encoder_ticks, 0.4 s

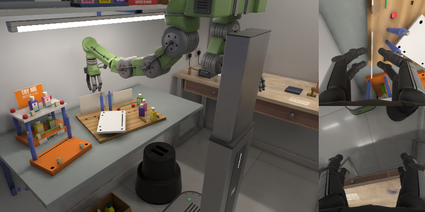R joints 100 -22 82 50 125 142 38, 10 -592 126, 0 0 -100, 97 -24 0, 126, tips 18 -74 147, 18 74 147, -18 74 147, -18 -74 147. L joints 1 44 19 45 127 139 113, 666 206 162, -1 0 -100, -97 23 1, 27, tips 18 22 146, 18 -21 146, -18 -21 147, -18 21 147. Torso joints 831. Base. Camera -438 958 677, 57 -70 -44, -77 -64 2
3190,1800,2980,2613,3466,3662,2483,126,18,-74,147,18,74,147,-18,74,147,-18,-74,147,2058,2554,2266,2554,3493,3626,3331,27,18,22,146,18,-21,146,-18,-21,147,-18,21,147,831,0,0,2048

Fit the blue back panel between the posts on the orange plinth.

3190,1800,2980,2613,3466,3662,2483,126,18,-74,147,18,74,147,-18,74,147,-18,-74,147,2058,2550,2254,2563,3505,3609,3348,27,18,22,147,18,-21,147,-18,-21,147,-18,21,147,831,0,0,2048
